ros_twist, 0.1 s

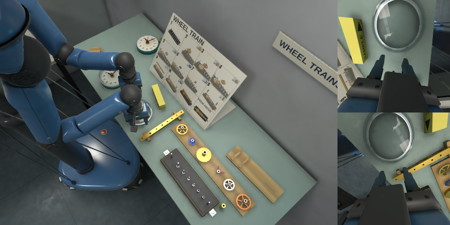R 289 -235 73, 0 0 -100, 96 -27 0, 50. L 333 -78 65, 0 1 -100, -96 27 0, 50. Base. Camera 209 -672 955, 22 42 -88, 88 -48 -1

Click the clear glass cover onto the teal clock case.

right_twist: {linear: {x: -0.003, y: -0.006, z: -0.020}, angular: {x: 0.00, y: 0.00, z: 0.00}}
right_gripper: {position: 0.050}
left_twist: {linear: {x: 0.000, y: 0.000, z: 0.000}, angular: {x: 0.00, y: 0.00, z: 0.00}}
left_gripper: {position: 0.050}
cmd_vel: {linear: {x: 0.000, y: 0.000}, angular: {z: 0.00}}
